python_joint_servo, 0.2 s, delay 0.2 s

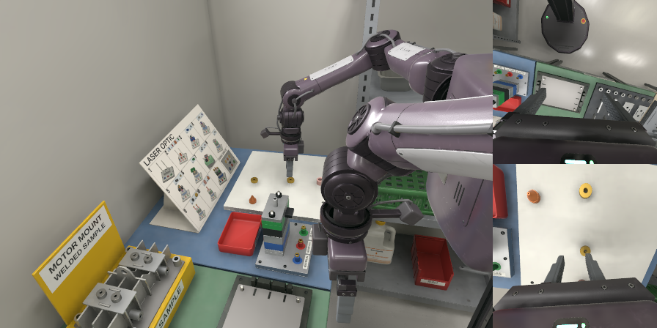R joints 86 80 -110 87 -62 0 -86, 422 -504 77, 6 1 -100, 6 -100 0, 40. L joints 151 34 -129 139 -54 32 -172, 323 130 303, 0 0 -100, 0 100 0, 110. Torso joints 828. Base. Camera 387 491 782, 15 -82 -56, -99 -12 -9
right.servo_j([1.502, 1.388, -1.926, 1.518, -1.089, 0.006, -1.497])
right.gripper.move(0.040)
left.servo_j([2.631, 0.591, -2.259, 2.423, -0.940, 0.553, -3.005])
left.gripper.move(0.110)
torso.move(0.828)
base.move(0.000, 0.000, 0.000)

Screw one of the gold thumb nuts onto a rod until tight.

right.servo_j([1.462, 1.327, -1.951, 1.373, -1.080, 0.065, -1.596])
left.servo_j([2.632, 0.592, -2.259, 2.425, -0.941, 0.553, -3.005])
